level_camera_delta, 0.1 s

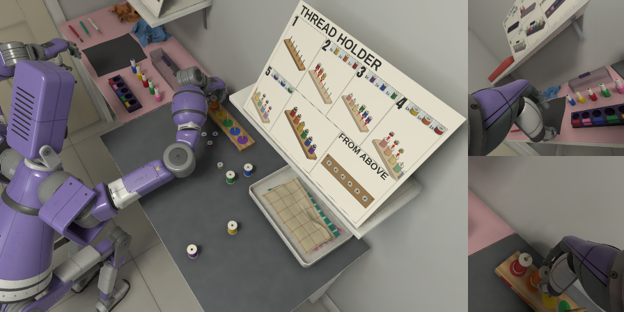R -77 1017 966, 4 100 1, 71 -4 70, 21, tips 14 24 124, 21 62 125, 3 58 126, -13 54 122. L -597 879 1022, 16 94 30, -44 34 -83, 40, tips 15 -19 124, 21 -74 126, 4 -74 125, -13 -74 122. Base. Camera 1081, 0 83 56, 100 0 0

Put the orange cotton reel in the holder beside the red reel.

R500507500500500500485t501509498i500494498m500497499r500501500 L500500500500500500499t500500500i500501500m500501500r500500500 B500500500
